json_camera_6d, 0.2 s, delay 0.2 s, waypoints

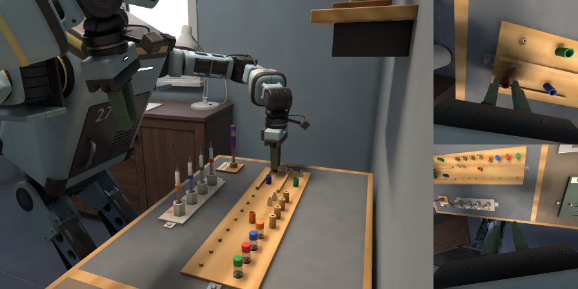R -157 -46 607, 12 86 50, -15 51 -84, 26. L 188 61 1092, 2 96 29, -40 28 -87, 26. Base. Camera 414, -2 -95 -30
{"right": {"position": [-0.157, -0.046, 0.607], "rotation": [0.981, -0.028, -0.191, -0.149, 0.515, -0.844], "gripper": 0.026}, "left": {"position": [0.188, 0.061, 1.092], "rotation": [0.915, 0.100, -0.391, -0.403, 0.278, -0.872], "gripper": 0.026}, "base": [0.000, 0.000, 0.000]}

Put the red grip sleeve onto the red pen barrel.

{"right": {"position": [-0.157, -0.045, 0.607], "rotation": [0.981, -0.023, -0.192, -0.153, 0.517, -0.842], "gripper": 0.026}, "left": {"position": [0.188, 0.060, 1.092], "rotation": [0.916, 0.107, -0.387, -0.401, 0.275, -0.874], "gripper": 0.009}, "base": [0.000, 0.000, 0.000]}
